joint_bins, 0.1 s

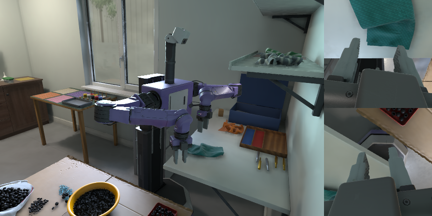R joints 145 80 35 131 -52 -102 111, 380 -306 111, 0 0 -100, -54 -84 0, 33. L joints 95 26 94 126 -45 -113 138, 311 13 144, 0 -1 -100, 2 -100 1, 55. Torso joints 691. Base. Camera 842 -967 651, -62 71 -33, 75 67 2

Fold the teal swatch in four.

128 127 128 128 128 129 128 89 121 138 130 130 127 123 110 156 128 128 128 128
